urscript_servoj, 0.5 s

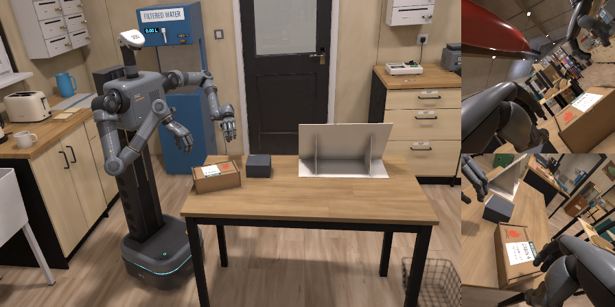R joints 14 23 -42 144 0 -113 51, 409 -83 1001, -2 1 -100, 100 1 -2, 41, tips 17 18 124, 26 75 125, 6 76 125, -15 75 121. L joints 6 81 -41 126 35 9 25, 504 154 965, 40 -50 -77, -48 59 -64, 20, tips 17 -29 123, 25 -65 124, 6 -65 125, -14 -65 121. Torso joints 676. Base. Camera 1503 -1241 1725, -52 73 -44, 83 54 -8
servoj([0.2504, 0.4071, -0.7390, 2.5126, -0.0011, -1.9777, 0.8892]) # right
rq_move(147) # right
set_thumb([0.017, 0.018, 0.124]) # right
set_index([0.026, 0.075, 0.125]) # right
set_middle([0.006, 0.076, 0.125]) # right
set_ring([-0.015, 0.075, 0.121]) # right
servoj([0.1109, 1.4116, -0.7077, 2.2002, 0.6072, 0.1564, 0.4395]) # left
rq_move(203) # left
set_thumb([0.017, -0.029, 0.123]) # left
set_index([0.025, -0.065, 0.124]) # left
set_middle([0.006, -0.065, 0.125]) # left
set_ring([-0.014, -0.065, 0.121]) # left
set_torso([0.676])
set_base([0.000, 0.000, 0.0000])

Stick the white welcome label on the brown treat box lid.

servoj([0.2454, 0.3967, -0.7410, 2.5068, -0.0162, -1.9823, 0.8744]) # right
rq_move(146) # right
servoj([0.1113, 1.4094, -0.7096, 2.1984, 0.6065, 0.1568, 0.4383]) # left
rq_move(204) # left
set_middle([0.006, -0.066, 0.125]) # left
set_torso([0.677])
set_base([0.000, 0.000, 0.0004])
